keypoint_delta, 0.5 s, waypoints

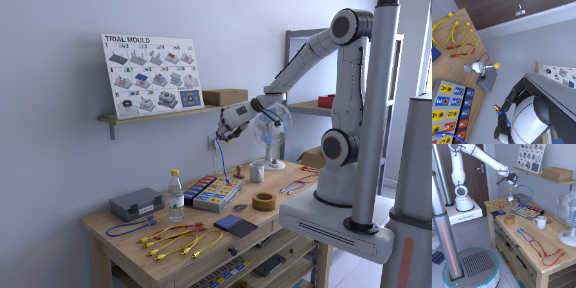R 41 329 1372, -35 74 57, -86 -2 -50, 0, tips 26 51 155, 25 81 159, 9 64 88, -14 62 79, -31 60 72. Base. Camera 641, 0 25 97, 100 0 0

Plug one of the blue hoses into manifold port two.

R500502499501500500501500500t502516491i504484489m500501499r500500498l500501499
